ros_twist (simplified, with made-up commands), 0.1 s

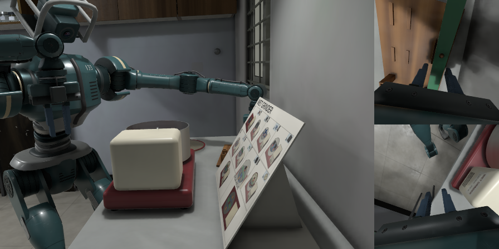R 325 -179 229, -1 1 -100, 26 97 1, 26. L 554 507 51, 1 -1 -100, 91 41 1, 42. Base. Camera 1026 -546 379, -61 77 -20, 79 61 -5

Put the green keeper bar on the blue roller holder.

right_twist: {linear: {x: 0.000, y: 0.000, z: 0.000}, angular: {x: 0.00, y: 0.00, z: 0.00}}
right_gripper: {position: 0.026}
left_twist: {linear: {x: 0.000, y: 0.000, z: 0.000}, angular: {x: 0.00, y: 0.00, z: 0.00}}
left_gripper: {position: 0.013}
cmd_vel: {linear: {x: 0.000, y: 0.000}, angular: {z: 0.00}}
